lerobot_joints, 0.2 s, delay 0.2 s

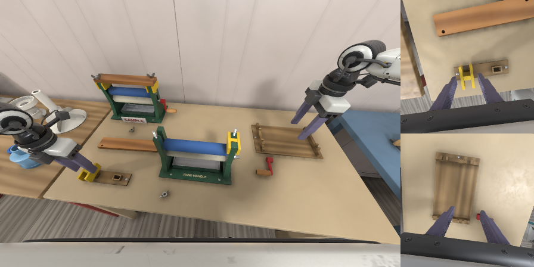R joints 108 60 -114 90 -81 82 -56, 490 -380 159, 0 0 -100, -99 11 0, 70. L joints 103 86 -118 113 -95 77 -159, 360 435 79, 0 0 -100, -11 -99 0, 58. Torso joints 344. Base. Camera 146 0 548, 63 0 -77, 0 -100 0
{"right_j1.pos": 108.2, "right_j2.pos": 59.6, "right_j3.pos": -113.8, "right_j4.pos": 89.6, "right_j5.pos": -80.9, "right_j6.pos": 82.3, "right_j7.pos": -56.0, "right_grip.pos": 55, "left_j1.pos": 103.4, "left_j2.pos": 85.8, "left_j3.pos": -117.6, "left_j4.pos": 112.5, "left_j5.pos": -94.7, "left_j6.pos": 76.6, "left_j7.pos": -159.2, "left_grip.pos": 45, "t1.pos": 344.3, "forward.pos": 0.0, "left.pos": 0.0, "turn_left.pos": 0.0}

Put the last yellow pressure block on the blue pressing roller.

{"right_j1.pos": 108.2, "right_j2.pos": 59.6, "right_j3.pos": -113.8, "right_j4.pos": 89.6, "right_j5.pos": -80.9, "right_j6.pos": 82.3, "right_j7.pos": -56.0, "right_grip.pos": 55, "left_j1.pos": 100.0, "left_j2.pos": 84.4, "left_j3.pos": -119.1, "left_j4.pos": 111.1, "left_j5.pos": -96.2, "left_j6.pos": 72.0, "left_j7.pos": -158.8, "left_grip.pos": 14, "t1.pos": 344.3, "forward.pos": -0.2, "left.pos": 0.0, "turn_left.pos": 0.0}
